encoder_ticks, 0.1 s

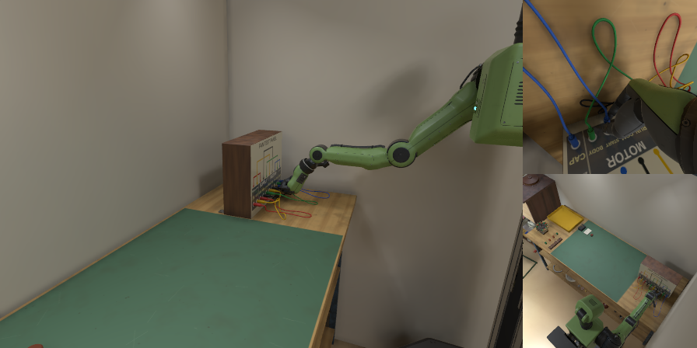R joints 38 -4 52 -50 -134, 739 -153 52, 85 -38 -36, -6 62 -78, 0, tips 13 36 124, 16 57 126, 7 45 66, -10 42 59. Torso joints 745. Base. Camera 292 1032 478, 40 -87 -28, -91 -42 1
2485,2003,2635,1483,527,0,13,36,124,16,57,126,7,45,66,-10,42,59,745,0,0,2048

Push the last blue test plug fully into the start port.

2495,2003,2619,1490,529,0,16,45,122,17,48,123,7,45,66,-10,41,59,745,0,0,2048
